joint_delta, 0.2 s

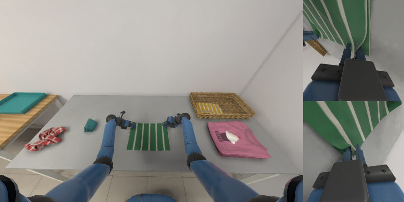R joints 5 28 63 41 -81 -167, 647 -115 829, 22 63 -74, 26 69 67, 16. L joints 9 25 68 41 -84 151, 634 159 830, 25 -62 -74, 39 77 -51, 18. Torso joints 668. Base. Head 0 42. Camera 114 0 1600, 74 0 -67, 0 -100 0

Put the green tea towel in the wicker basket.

R509501504501491497500 L513504496502491490500 B500500500 E500501
